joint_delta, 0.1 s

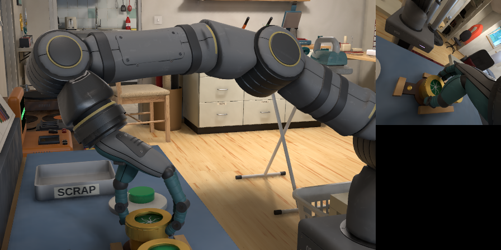R joints 9 53 37 48 -2 110 -127, 490 78 62, 1 0 -100, -86 51 0, 49, tips 14 8 105, 18 71 105, 3 70 105. Torso joints 397. Camera 585 606 306, -26 -94 -23, -96 26 1

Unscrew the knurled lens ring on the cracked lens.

R488513499478491519490486t499524496i499484498m500490498
